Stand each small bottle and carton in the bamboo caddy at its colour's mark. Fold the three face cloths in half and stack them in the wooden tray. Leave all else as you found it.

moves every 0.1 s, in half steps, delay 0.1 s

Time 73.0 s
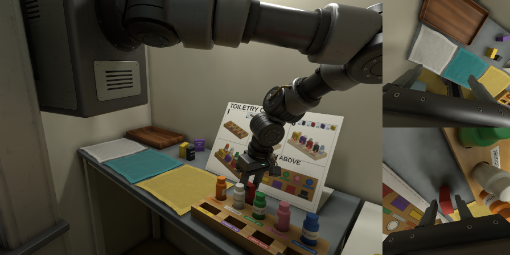C515 R545594411489597523411500455040e580492351 L424529523500600500588500452110e366442513

R500500500500500500497
hold
R500500500500500500497
hold
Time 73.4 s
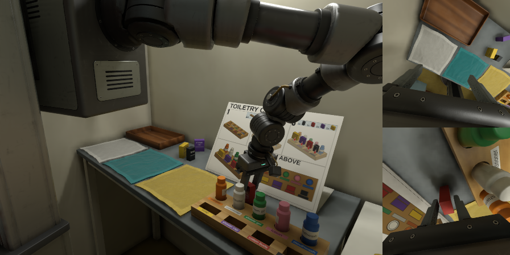C515 R546594411489597523411500455034e580492351 L424529523500600500588500452110e366442513

R500500500500500500497
hold
R498500500500500500497
hold
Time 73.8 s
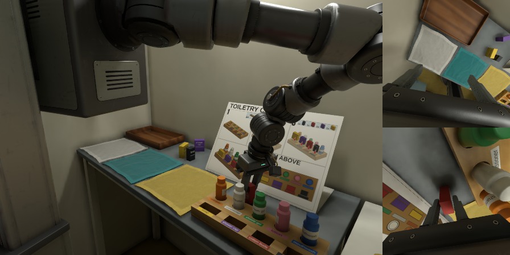C515 R546594411489597523411500455028e580492351 L424529523500600500588500452110e366442513

R500498500500500500497
hold
R500500500500500500497
hold
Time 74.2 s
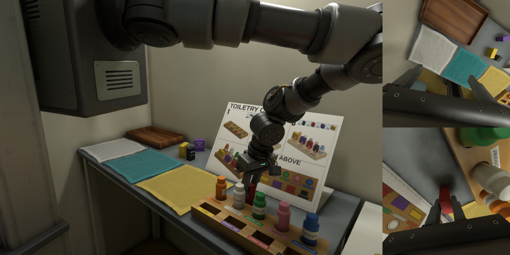C515 R546594411489597523411500455024e580492351 L424529523500600500588500452110e366442513

hold
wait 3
R500482500
R500460500
R500432502
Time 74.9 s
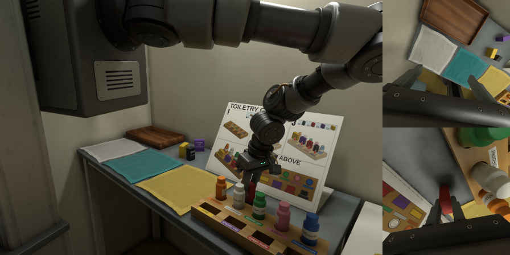C515 R545592411488597523411500455023e580491350 L424529523500600500588500452110e366442513

R500414502
R500404500e502452480
R501408494500498500500
R504424472500492500500
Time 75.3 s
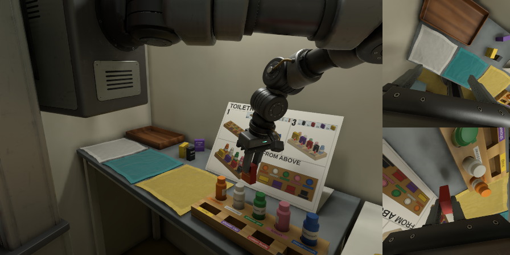C515 R546575411489597523411500455023e580484346 L424529523500600500588500452110e366442513

R508444446500488502500
R513466423500484502500
R516484409500480500500
R518494404500478500500
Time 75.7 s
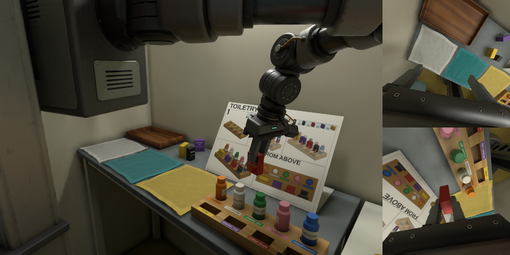C515 R547565400486597522415500447023e577479333 L424529523500600500588500452110e366442513

R518496404500478500500
R515498407498478500500
R511498406498480500500e444500414
R496498409500484500500e439502415
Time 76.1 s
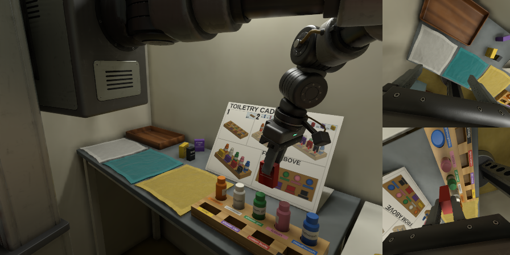C515 R551564381483597520425500434023e568478312 L424529523500600500588500452110e366442513

R477502413500488500500e434502420
R458514423
R450530438
R463556463
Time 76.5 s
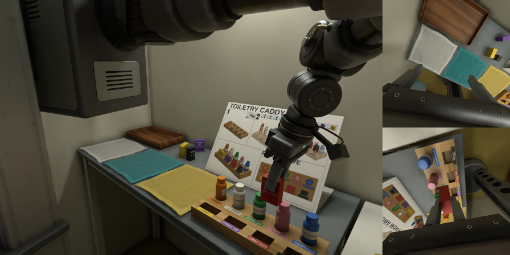C515 R545566364482597518429500429023e555478296 L424528523500600500588500452110e366442513

R483578484
R499574496e520514521
R502558498e518516520
R500530500
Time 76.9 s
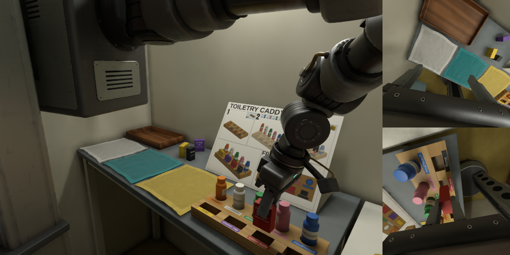C515 R542578360482597518429500429023e555479295 L424529523500600500588500452110e366442513

hold
hold
R500498500
hold
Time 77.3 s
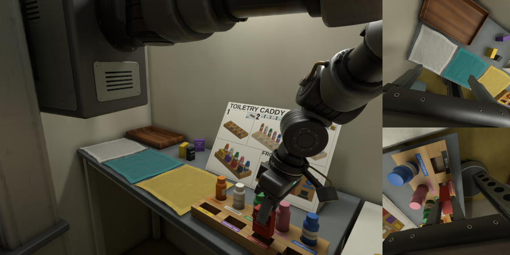C515 R542582360482597518429500429023e556480297 L424529523500600500588500452110e366443513

hold
R502504502
R499510504e513494513
R499516504e516494518
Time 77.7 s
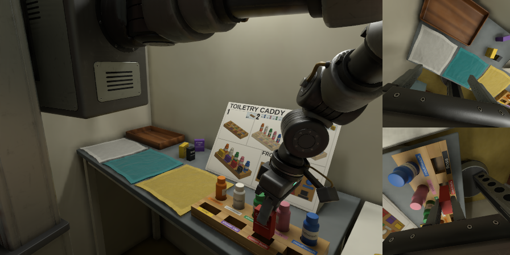C515 R542582360482597518429500429023e556480297 L424529523500600500588500452110e366443513

R500520500e516494518
R502524500e516498518
R500524500e518496518
R500522500e518498522
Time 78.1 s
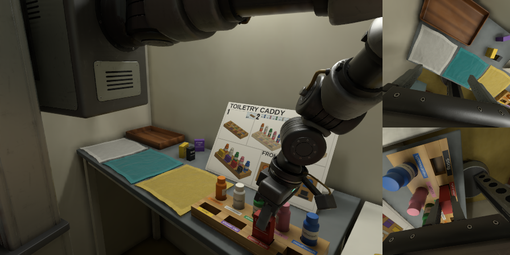C515 R542587361482597518429500429023e560479301 L424529523500600500588500452110e366443513

R500520498e514498518
R500518500e514500520
R500516500e513500517
R498510500e508500510
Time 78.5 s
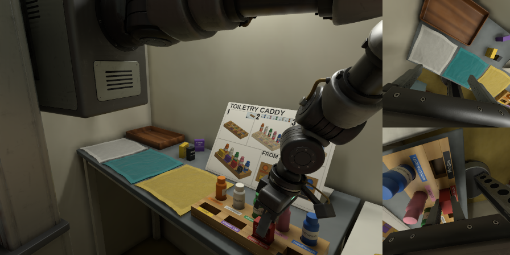C515 R542591361482597518429500429023e563479305 L424529523500600500588500452110e366442513

Re503500505
hold
hold
hold
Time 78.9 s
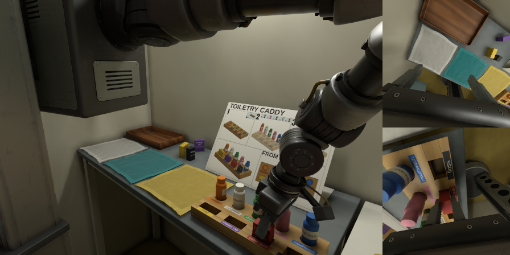C515 R542592361482597518429500429023e564479306 L424529523500600500588500452110e366443513

R500502500500500500512
hold
hold
hold
hold
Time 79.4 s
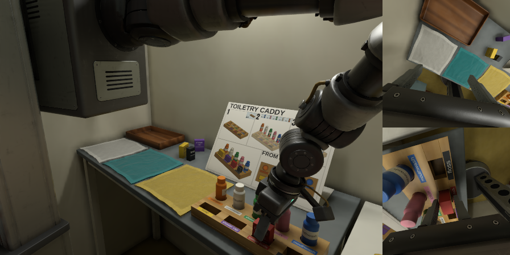C515 R542592361482597518429500429035e564479306 L424529523500600500588500452110e366443513

hold
R500482500
R500464500e486484478
R500440502e476476468 Le500500500
R500426502
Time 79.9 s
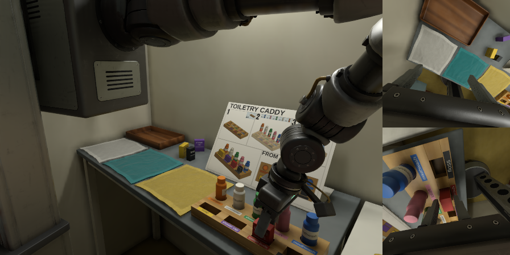C515 R542589361482597518429500429035e562478304 L424529523500600500588500452110e366442513

R504420509
R510426521
R524448546
R540476570
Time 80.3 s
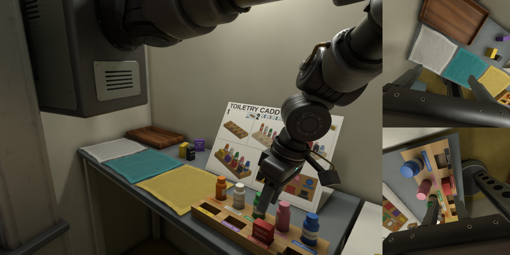C515 R543574363482597518429500429035e558473298 L424529523500600500588500452110e366442513

R550492587
R551498591
R549498591
R541498589
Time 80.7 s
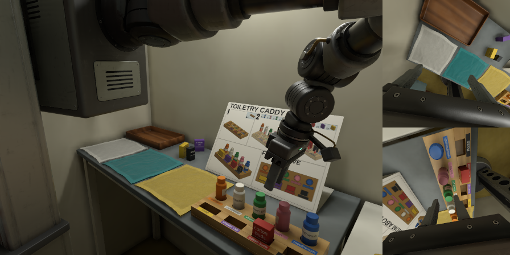C515 R552570378482597518429500429035e567476311 L424529523500600500588500452110e366442513

R517498588
R490500590498498498500
R463504584497498495500
R445504582497500495500e531518609
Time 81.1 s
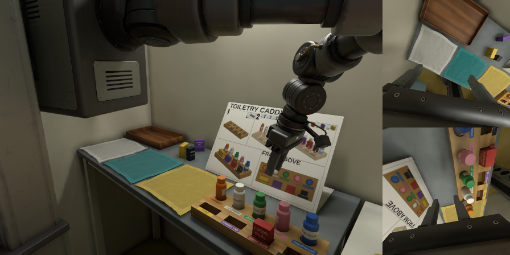C515 R556570396482597518430500429035e576480328 L424529523500600500588500452110e366442513

R436504576495500495500e527512617
R436504576497500495500
R436506574497500495500
R436504574497500497500e501510631
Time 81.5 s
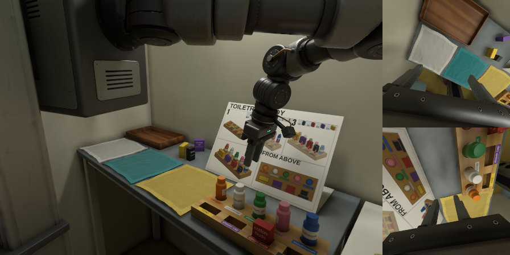C515 R544571412485598515430500429035e581484351 L424529523500600500588500452110e366442513

R436504576495500497500e496504638
R438504576495500495500e486506636
R436504576e472506633
R434504575497500497500e465504627
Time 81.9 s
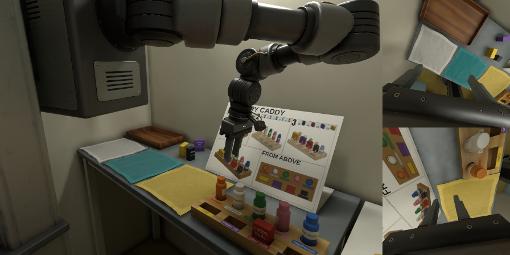C515 R532572427488599512430500429035e580486378 L424529523500600500588500452110e366443513

R436506576497500497500e456508623
R436504576497500495500
R438504576497498495500
R439506579495498495500e436492611
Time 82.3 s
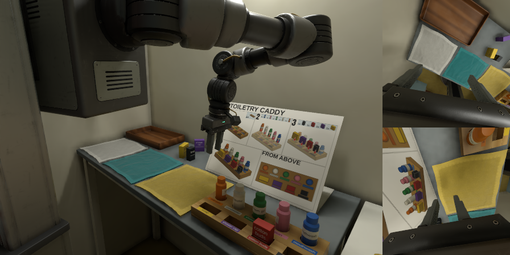C515 R519573442491599509430500429035e572487402 L424529523500600500588500452110e366443513

R449510581495500495500e437490597
R456510586495500495500e436494586
R461512590495500495500e431504579
R465514591495498495500e428502574
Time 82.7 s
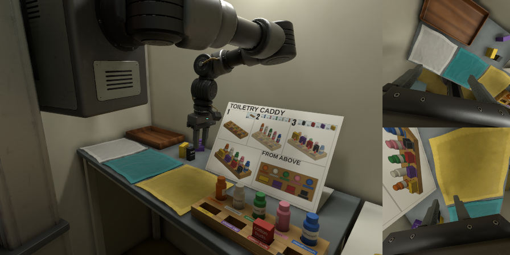C515 R508575459494600506430500429035e559486423 L424529523500600500588500452110e366442513

R467514591497498495500
R467514593497500495500
R469516591495500495500
R476520587497500495500
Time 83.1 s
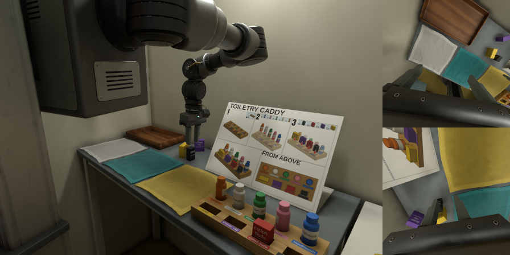C515 R501578477497600502431500428035e544487437 L424529523500600500588500452110e366443513

R495524569499500496500
R512524548
R515516524
hold
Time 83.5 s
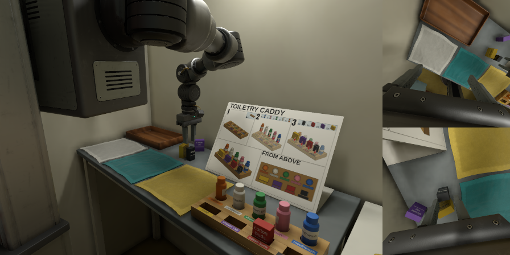C515 R499582492500600500431500428035e530489445 L424529524500600500588500452110e366443513

hold
hold
R500500500
R500502500500500500515
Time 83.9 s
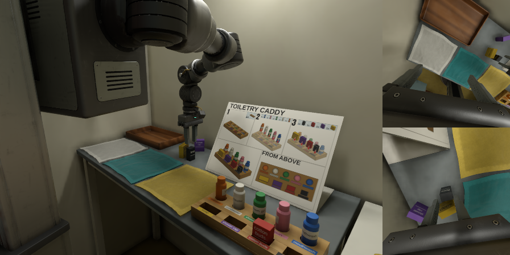C515 R500583493500600500431500428035e529490446 L424529523500600500588500452110e366443513

R500508498
R500512498
R500514498
R500518500
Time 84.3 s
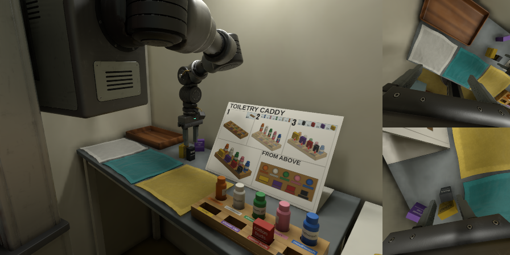C515 R500585492500600500431500428050e529491446 L424529523500600500588500452110e366443513

R500522500
R500526500
R500528500
R500530500
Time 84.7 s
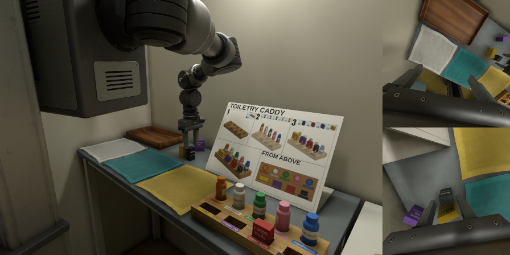C515 R500589492500600500431500428050e528493446 L424529523500600500588500452110e366443513

R500526500
R500520500
hold
hold
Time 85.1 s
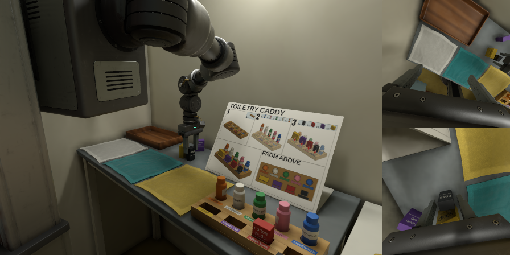C515 R500594493500600500431500428050e527497446 L424529523500600500588500452110e366443513

hold
R500500500500500500497
R500500500500500500496
hold
R500500498500500500497
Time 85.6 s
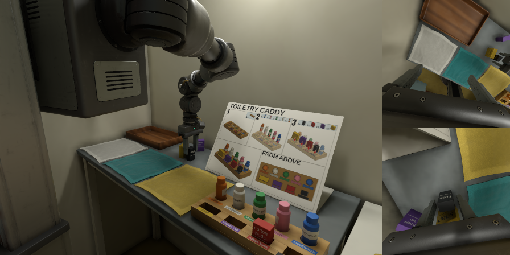C515 R500595493500600500431500428046e526497446 L424529523500600500588500452110e366443513

hold
R500498500500500500497
hold
R500500500500500500497
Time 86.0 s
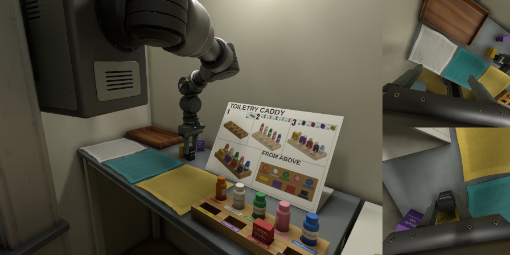C515 R500595492500600500431500428040e527497446 L424529523500600500588500452110e366443513

hold
R500500500500500500497
hold
R500498500500500500497
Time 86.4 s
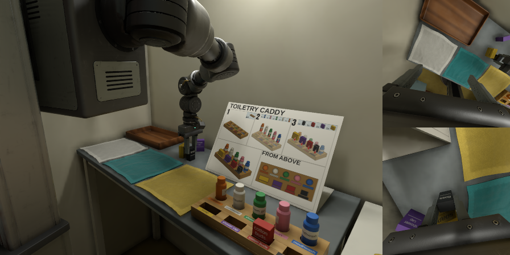C515 R500595492500600500431500428034e526497446 L424529523500600500588500452110e366443513

hold
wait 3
R497488495
R492472488
R486456470e526468496
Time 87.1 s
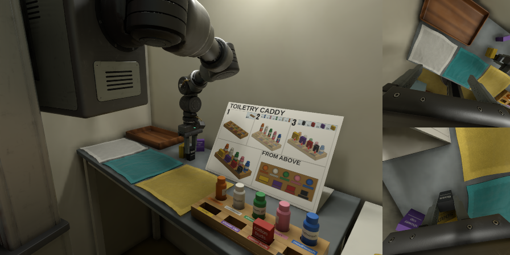C515 R500594492500600500431500428033e527497445 L424529523500600500588500452110e366443513

R480448452
R477450431
R480460416500502500500e546464480
R500470410500508500500e551462475
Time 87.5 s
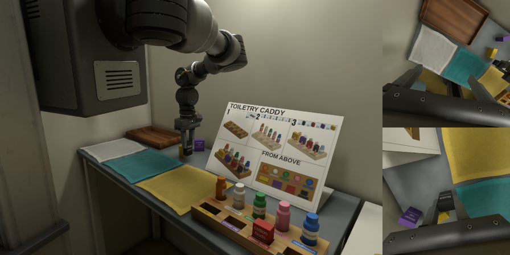C515 R496584484500600500431500428033e534491443 L424529523500600500588500452110e366442513

R524476411498514502500
R547482416498522502500
R565486422498528502500e572476444
R572490428500530500500e571468440
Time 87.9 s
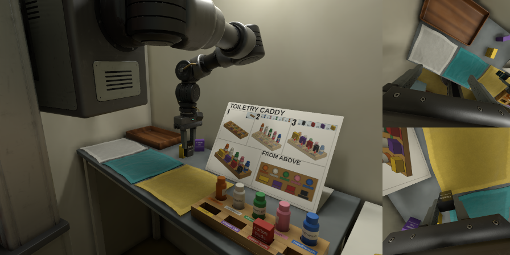C515 R500579466500600500424500435033e546485436 L424529523500600500588500452110e366443513

R570488428500530500500e565476437
R570488428498530500500e568488427
R570488428498530500500e565488422
R572490428498530500500
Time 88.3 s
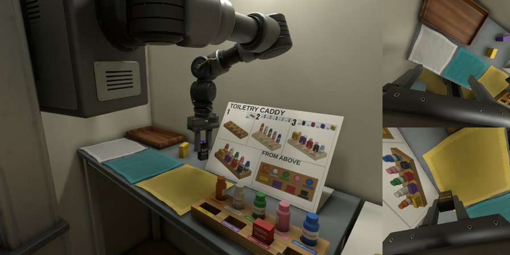C515 R514577452500600500412500452033e560481423 L424529523500600500588500452110e366442513

R572488428500530500500
R572488428500530500500
R572488428500528500500
R572490428498528500500
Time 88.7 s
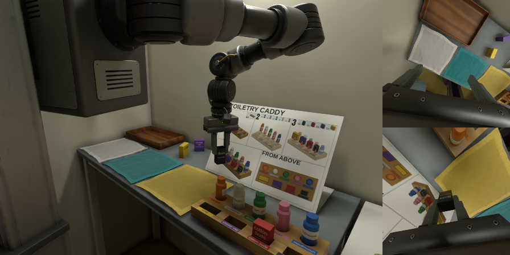C515 R528574437500600500404500471033e572479405 L424529523500600500588500452110e366442513

R570490428498530500500
R570488428500530500500e530484392
R568488427500530500500
R563486422500534500500
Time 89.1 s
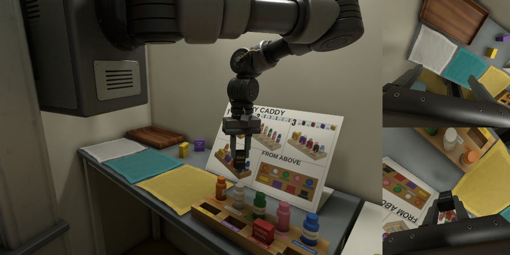C515 R542572423500600500400500491033e580477383 L424529523500600500588500452110e366442513

R560486417500536500500
R556488416500538500500
R554488416500538500500
R554486416498538500500
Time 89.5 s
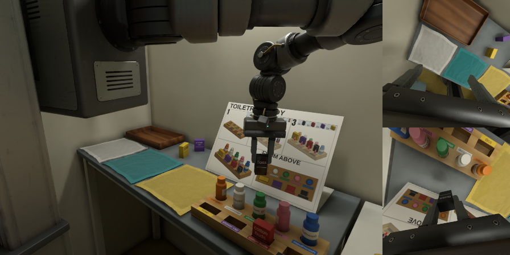C515 R555570406500600500401500516033e582476358 L424529523500600500588500452110e366443513

R554486414498538500500
R554486414500538500500
R550488415500538498500
R541488411498536500500
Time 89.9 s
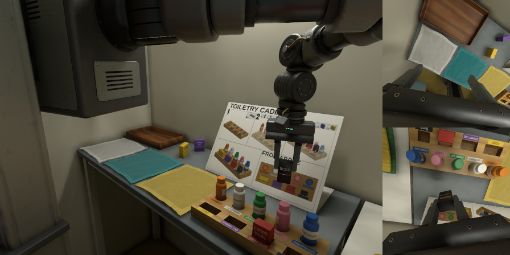C515 R565567389500600500409499541033e578477334 L424529523500600500588500452110e366443513

R523490409498534500500
R492492410500526500500
R462494414500518498500e450502413
R445496416500514500500e448488421
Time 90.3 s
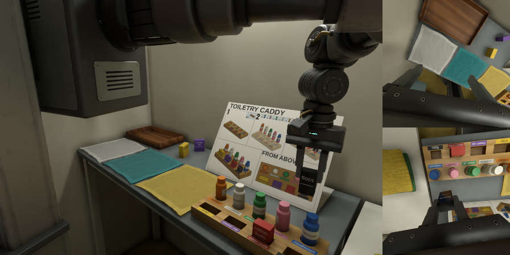C515 R570565371500600500421500561033e569479314 L424529523500600500588500452110e366443513

R441498417498512500500e445470426 Le502500500
R442508421500512500500e445456434
R447522427500512500500e452450448
R466552451
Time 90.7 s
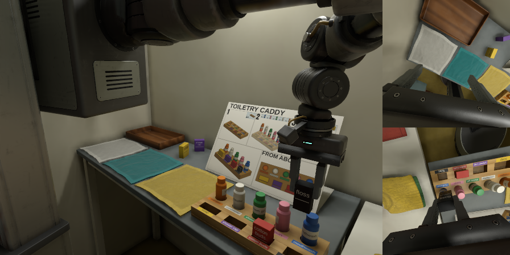C515 R559565355500600500427500568033e558475299 L424529523500600500588500452110e366442513

R487578477
R499578496
R502560498
R500532500
